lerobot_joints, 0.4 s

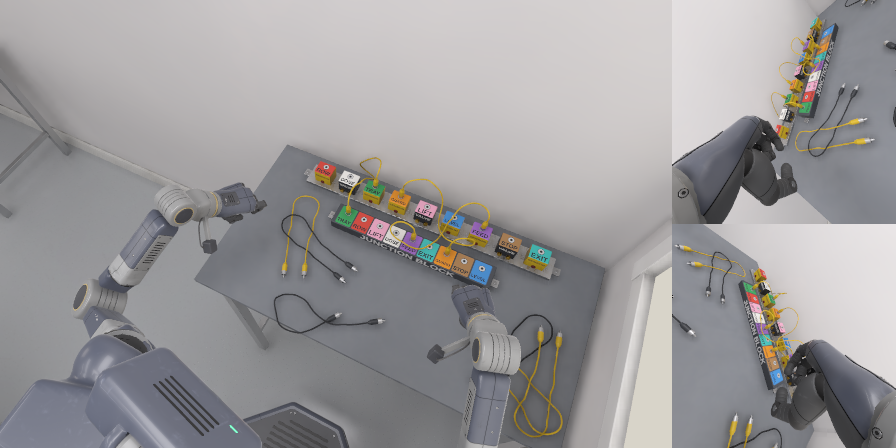R joints 61 54 -52 103 59 -84 -27, 521 -294 227, 24 -14 -96, 76 64 9, 11, tips 17 29 106, 18 65 108, 6 43 74, -10 40 66, -21 39 59. L joints 66 61 -61 103 64 -77 -22, 522 283 230, 24 15 -96, -76 64 -9, 10, tips 17 -29 106, 17 -65 108, 6 -43 74, -10 -40 66, -21 -39 59. Torso joints 641. Base. Camera 108 -211 1236, 42 24 -87, 45 -89 -3
{"right_j1.pos": 61.1, "right_j2.pos": 54.2, "right_j3.pos": -51.8, "right_j4.pos": 102.8, "right_j5.pos": 58.9, "right_j6.pos": -83.9, "right_j7.pos": -26.9, "right_grip.pos": 11, "right_thumb_x.pos": 17.2, "right_thumb_y.pos": 28.8, "right_thumb_z.pos": 106.1, "right_index_x.pos": 17.7, "right_index_y.pos": 65.3, "right_index_z.pos": 107.8, "right_middle_x.pos": 6.4, "right_middle_y.pos": 43.4, "right_middle_z.pos": 74.1, "right_ring_x.pos": -9.9, "right_ring_y.pos": 40.5, "right_ring_z.pos": 66.2, "right_little_x.pos": -21.1, "right_little_y.pos": 38.8, "right_little_z.pos": 59.3, "left_j1.pos": 65.6, "left_j2.pos": 61.1, "left_j3.pos": -61.0, "left_j4.pos": 103.0, "left_j5.pos": 64.3, "left_j6.pos": -77.0, "left_j7.pos": -22.4, "left_grip.pos": 11, "left_thumb_x.pos": 17.4, "left_thumb_y.pos": -28.8, "left_thumb_z.pos": 106.4, "left_index_x.pos": 17.5, "left_index_y.pos": -65.1, "left_index_z.pos": 107.5, "left_middle_x.pos": 6.5, "left_middle_y.pos": -43.2, "left_middle_z.pos": 73.9, "left_ring_x.pos": -10.1, "left_ring_y.pos": -39.9, "left_ring_z.pos": 65.9, "left_little_x.pos": -21.4, "left_little_y.pos": -39.0, "left_little_z.pos": 59.2, "t1.pos": 640.8, "forward.pos": 0.0, "left.pos": 0.0, "turn_left.pos": 0.0}

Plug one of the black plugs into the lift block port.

{"right_j1.pos": 61.0, "right_j2.pos": 54.3, "right_j3.pos": -51.9, "right_j4.pos": 102.8, "right_j5.pos": 58.8, "right_j6.pos": -83.9, "right_j7.pos": -26.8, "right_grip.pos": 11, "right_thumb_x.pos": 17.1, "right_thumb_y.pos": 29.4, "right_thumb_z.pos": 106.2, "right_index_x.pos": 17.7, "right_index_y.pos": 65.1, "right_index_z.pos": 107.7, "right_middle_x.pos": 6.4, "right_middle_y.pos": 43.5, "right_middle_z.pos": 74.7, "right_ring_x.pos": -9.9, "right_ring_y.pos": 40.6, "right_ring_z.pos": 66.4, "right_little_x.pos": -20.8, "right_little_y.pos": 38.8, "right_little_z.pos": 59.3, "left_j1.pos": 65.6, "left_j2.pos": 61.0, "left_j3.pos": -61.0, "left_j4.pos": 102.8, "left_j5.pos": 64.4, "left_j6.pos": -76.9, "left_j7.pos": -22.6, "left_grip.pos": 11, "left_thumb_x.pos": 17.1, "left_thumb_y.pos": -29.1, "left_thumb_z.pos": 106.0, "left_index_x.pos": 17.0, "left_index_y.pos": -65.4, "left_index_z.pos": 107.5, "left_middle_x.pos": 6.4, "left_middle_y.pos": -43.2, "left_middle_z.pos": 73.5, "left_ring_x.pos": -10.2, "left_ring_y.pos": -39.6, "left_ring_z.pos": 66.2, "left_little_x.pos": -21.1, "left_little_y.pos": -39.0, "left_little_z.pos": 59.2, "t1.pos": 640.8, "forward.pos": -8.8, "left.pos": -11.7, "turn_left.pos": 0.0}
